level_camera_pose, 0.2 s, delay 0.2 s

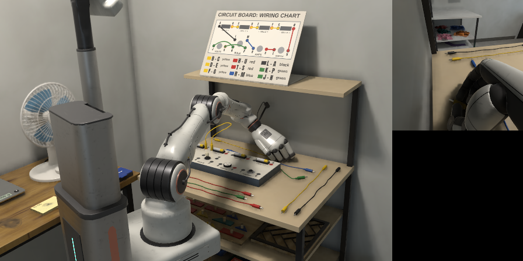R 372 772 1739, 51 83 22, 40 0 -92, 0, tips 25 51 152, 26 80 153, 9 62 101, -14 58 91, -30 56 82. Camera 1519, -2 34 94, 100 5 0
R593693685551583522540500408000t500500500i500500500m500500500r500500500l500500500

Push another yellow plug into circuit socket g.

R593693685551583522540500408001t501512496i502489496m500500493r500501494l501501495
